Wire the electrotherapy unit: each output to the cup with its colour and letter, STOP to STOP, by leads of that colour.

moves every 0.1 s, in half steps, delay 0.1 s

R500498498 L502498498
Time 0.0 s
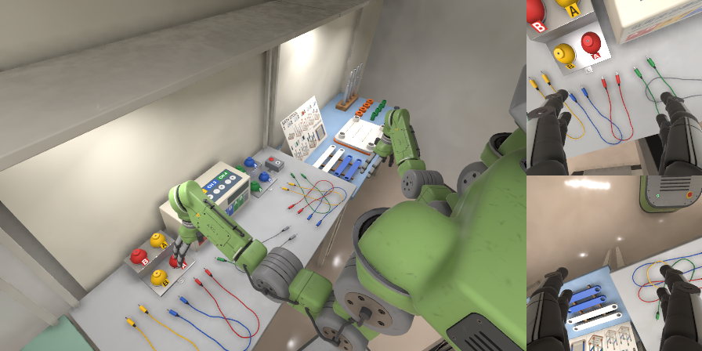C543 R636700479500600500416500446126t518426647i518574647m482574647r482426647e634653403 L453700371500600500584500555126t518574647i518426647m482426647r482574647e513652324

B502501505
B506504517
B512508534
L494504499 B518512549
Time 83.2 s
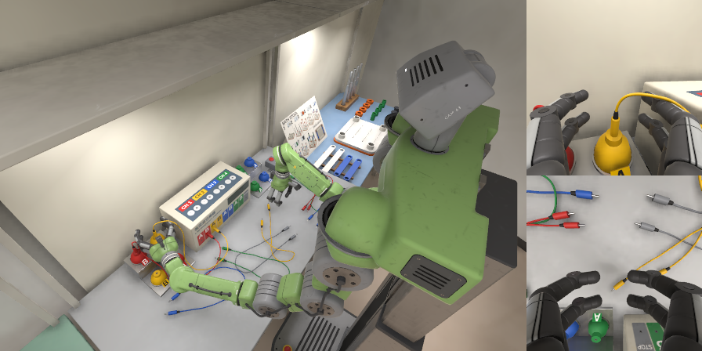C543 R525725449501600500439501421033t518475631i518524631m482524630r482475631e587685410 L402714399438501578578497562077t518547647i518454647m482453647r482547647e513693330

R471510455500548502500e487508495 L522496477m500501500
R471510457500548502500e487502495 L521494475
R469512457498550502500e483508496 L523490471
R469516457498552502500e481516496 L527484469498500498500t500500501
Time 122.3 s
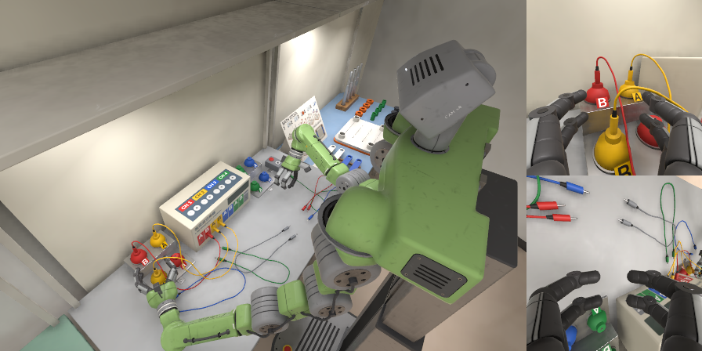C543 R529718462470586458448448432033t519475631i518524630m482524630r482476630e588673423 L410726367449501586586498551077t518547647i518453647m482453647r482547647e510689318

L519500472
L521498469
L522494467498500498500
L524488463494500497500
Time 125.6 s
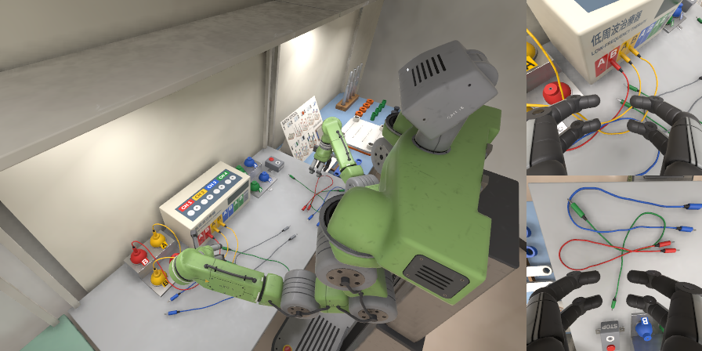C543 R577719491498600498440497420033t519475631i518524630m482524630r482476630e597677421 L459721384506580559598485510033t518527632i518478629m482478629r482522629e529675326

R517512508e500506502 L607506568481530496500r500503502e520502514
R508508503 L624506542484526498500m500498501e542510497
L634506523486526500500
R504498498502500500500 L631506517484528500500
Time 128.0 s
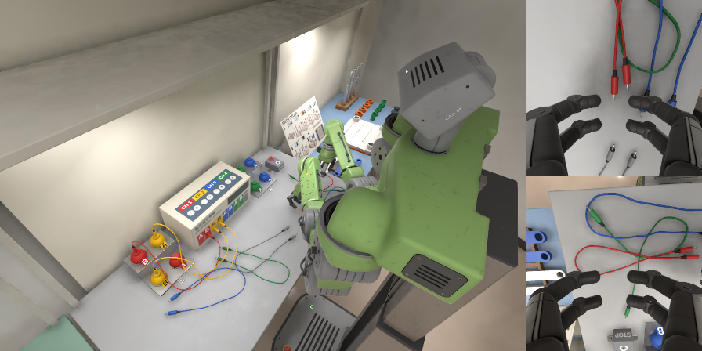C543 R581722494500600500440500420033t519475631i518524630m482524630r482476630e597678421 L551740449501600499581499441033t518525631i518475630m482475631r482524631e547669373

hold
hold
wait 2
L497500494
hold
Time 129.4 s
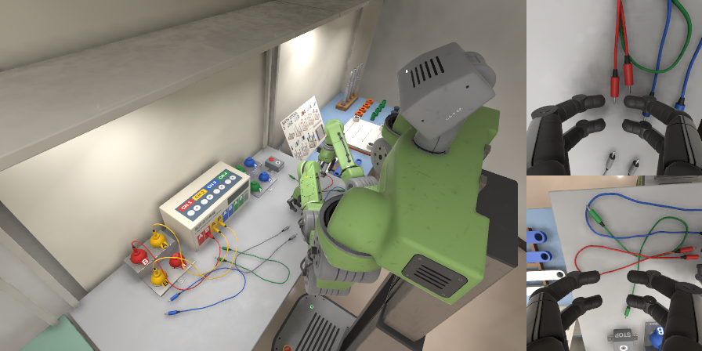C543 R581722494500600500440500420033t519475631i518524630m482524630r482476630e597678421 L551744449500600500581500441020t518518631i518482630m482482631r482518631e547670372

L500518496t500502500i500501500
L500520496t500498498i500506497m500506497r500494497
Lt500499500i500501500m500501500r500499500
L500502498t500497499i500503499m500504499r500496499
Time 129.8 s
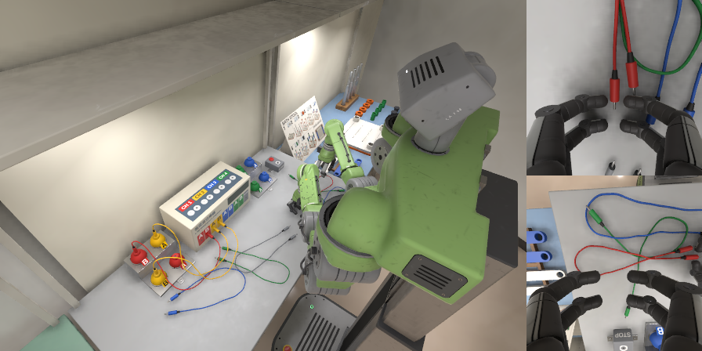C543 R581722494500600500440500420033t519475631i518524630m482524630r482476630e597678421 L551748449500600500581500441015t518517630i518486629m482486629r482513629e547671373

Lt500499501i500498501m500498501r500502501
Lt500499501i500498501m500498501r500502501
Lt500500501i500499501m500499501r500501501
Lt500495501i500504501m500503501r500497501
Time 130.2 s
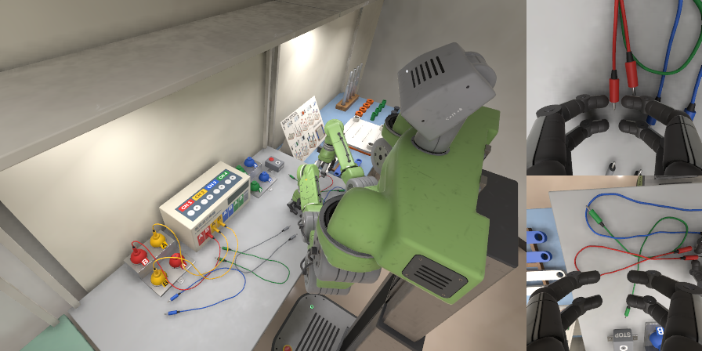C543 R581722494500600500440500420033t519475631i518524630m482524630r482476630e597678421 L551748449500600500581500441015t518516630i518485630m482485630r482515630e547671373

hold
Lt500499500i500501500m500501500r500499500
Lt500494496i500510494m500510494r500490494
Lt500490493i500516490m500516490r500484490
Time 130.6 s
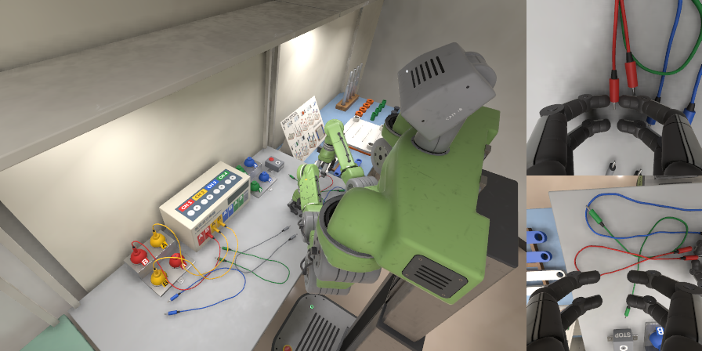C543 R581722494500600500440500420033t519475631i518524630m482524630r482476630e597678421 L551748449500600500581500441009t518513631i518487630m482488630r482512630e547671373

Li500516490m500516490r500484490
Lt500490494i500515492m500511494r500489494
Lt500494498i500508497m500505498r500495498
L492494497t500497500i500503500m500500501r500500501
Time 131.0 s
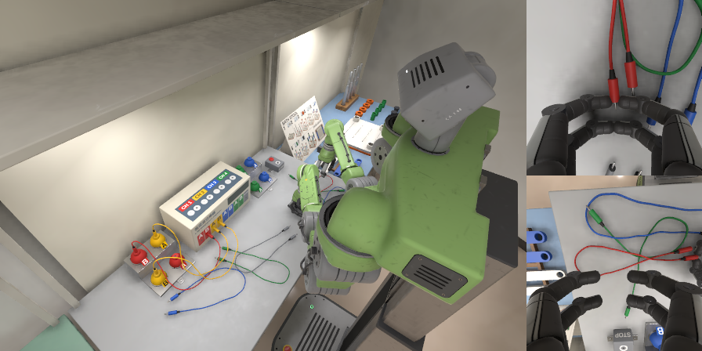C543 R581722494500600500440500420033t519475631i518524630m482524630r482476630e597678421 L551748449500600500581500441005t518511629i518490629m482494627r482506627e547671373

L477486495t500498500
L459484491502510502500t500498499i500502499m500499501r500501501
L444490488502524500500i500502499m500498501r500502501
L438496487500532500500
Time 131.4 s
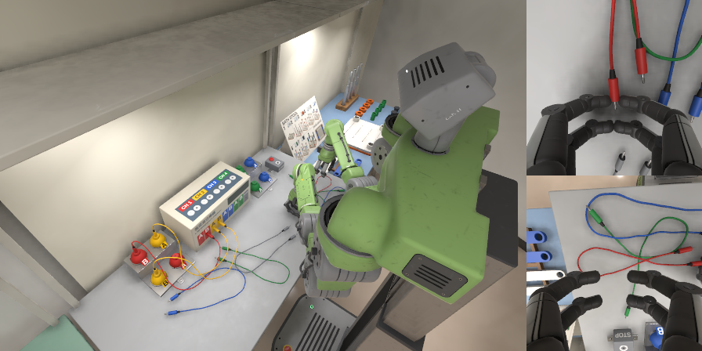C543 R581722494500600500440500420033t519475631i518524630m482524630r482476630e597678421 L544746448500600501577501437007t518512631i518488630m482493628r482507628e545672371

L438498485500532500500
L446502488500524500500t500498499
L459510491i500502499
L475508495500502502500
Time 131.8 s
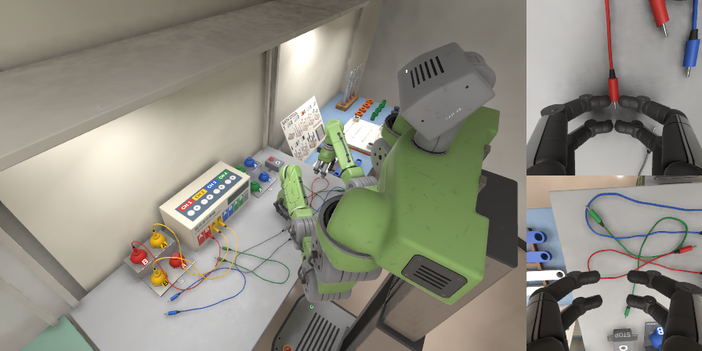C543 R581722494500600500440500420033t519475631i518524630m482524630r482476630e597678421 L532746445501600500563500423007t518512631i518488630m482491629r482508629e540673369

L490502497
hold
hold
hold
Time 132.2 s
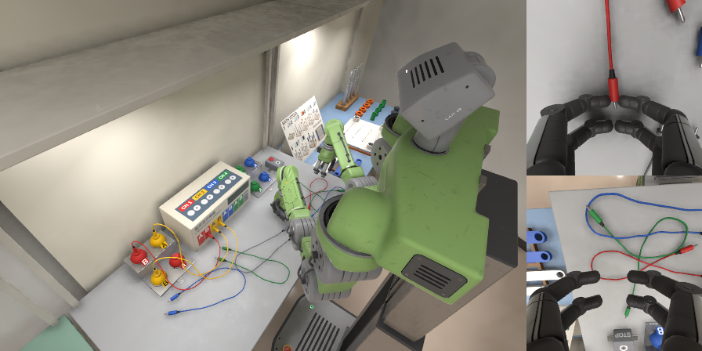C543 R581722494500600500440500420033t519475631i518524630m482524630r482476630e597678421 L530747445500600500563500423008t518512631i518488631m482491629r482508629e539674369

Lt500499499i500502499
L500498498t500499500i500501500
Lt500501500i500499500m500499500r500501500
Lt500502500i500498500m500498500r500502500
L502496498t500503500i500497500m500497500r500503500
L502492498t500503500i500497500m500497500r500503500
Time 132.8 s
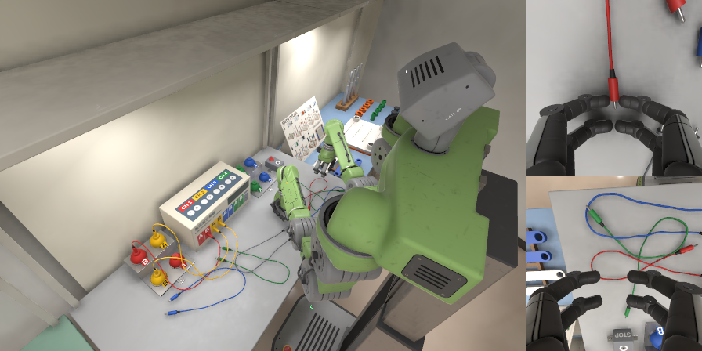C543 R581722494500600500440500420033t519475631i518524630m482524630r482476630e597678421 L530747445500600500563500423011t518513631i518486631m482490629r482510629e539674369

L502476498t500506500i500493500m500492501r500508501
L502456502500498500500t500510501i500490500m500487501r500513501
L514434513500492500500r500512501
L527426525500484500500t500505500m500492501
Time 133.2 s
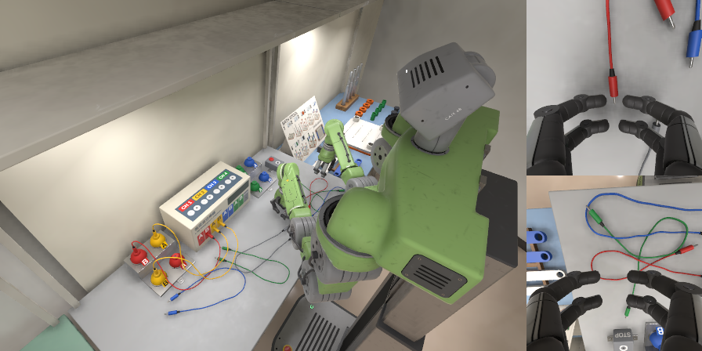C543 R581722494500600500440500420033t519475631i518524630m482524630r482476630e597678421 L530742445500600500564501423022t518519631i518481631m482484630r482516630e539672369

L536450534500484500500
L540486536500490500500t500500499
L533512526500494500500
L520524516500496500500
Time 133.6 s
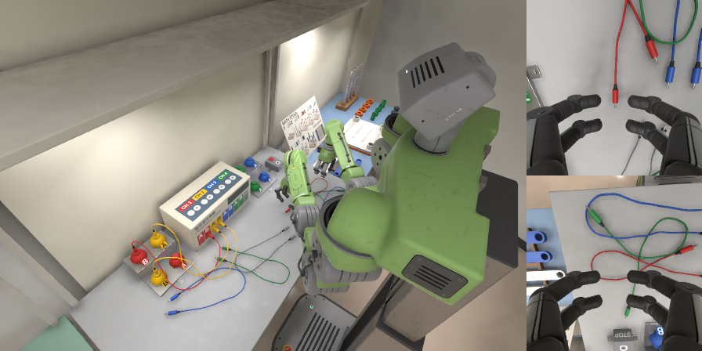C543 R581722494500600500440500420033t519475631i518524630m482524630r482476630e597678421 L538733453500600500571500430033t518524631i518475631m482476631r482524630e542665377

L509528507
L504526502
L502520498
L500510498
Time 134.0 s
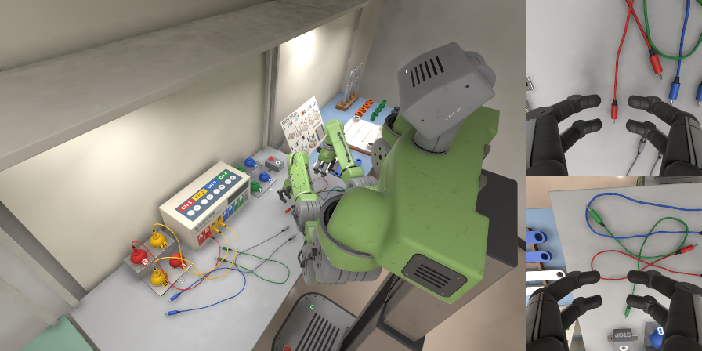C543 R581722494500600500440500420033t519475631i518524630m482524630r482476630e597678421 L540738455500600500572500431033t518524631i518475631m482476631r482524630e542666378

L500504498
hold
hold
hold
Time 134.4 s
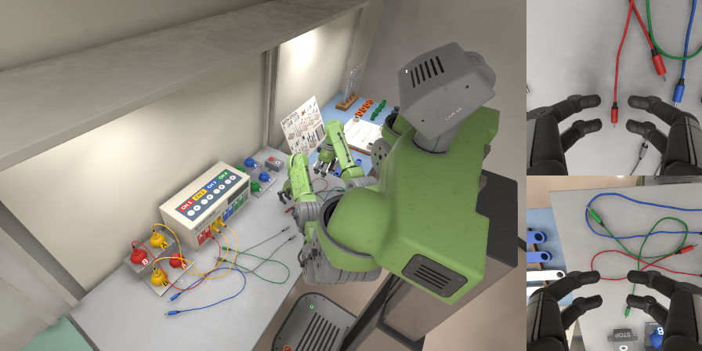C543 R581722494500600500440500420033t519475631i518524630m482524630r482476630e597678421 L540740455500600500572500431033t518524631i518475631m482476631r482524630e542666379

L502518498t500497500i500503500m500503500r500498500
L504538498t500494500i500505500m500505500r500495500
L504542496i500505500
L502530498i500505500m500505500r500495500
